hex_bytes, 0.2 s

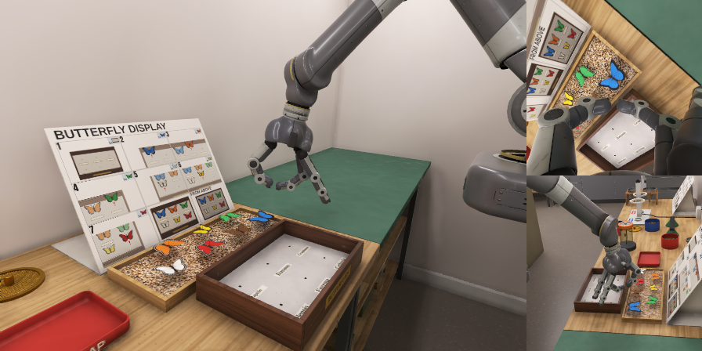R 37 228 740, -21 97 6, 98 21 5, 8, tips 0 -17 157, 30 125 157, 0 14 160, -30 125 157. Base. Camera 1156, 1 26 97, 100 -5 0

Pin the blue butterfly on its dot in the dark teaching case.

7DD7B19936677807F5F2D800800800800800800800800800800800800800800800
